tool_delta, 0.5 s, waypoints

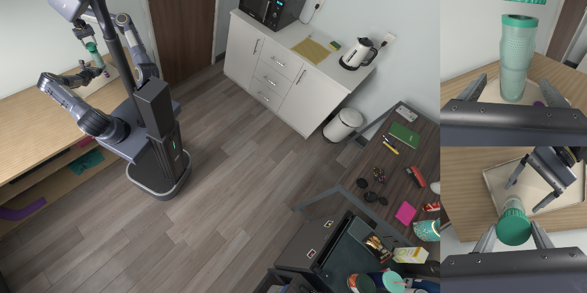R -796 966 1268, 0 100 0, -75 0 -66, 60. L -799 1099 1225, 5 28 96, 100 0 -5, 96. Base. Camera 1186, 9 88 48, 100 -10 0

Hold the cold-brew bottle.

R500499528500500500490 L509501556500500500460 B500500500
